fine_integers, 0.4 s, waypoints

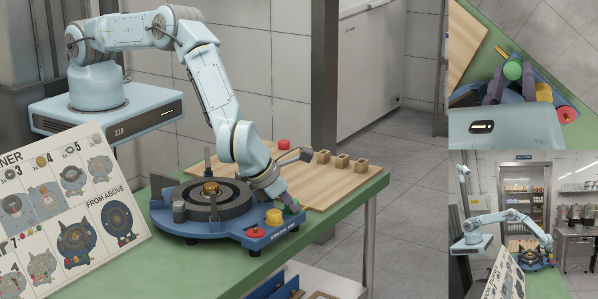R 763 -117 65, 36 46 -81, 77 -64 -2, 30. Base. Camera 1539 -1278 746, -59 72 -37, 78 62 -4
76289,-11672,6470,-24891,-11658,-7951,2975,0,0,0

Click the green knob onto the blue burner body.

76300,-11643,5884,-25114,-11855,-7680,36,0,3,1
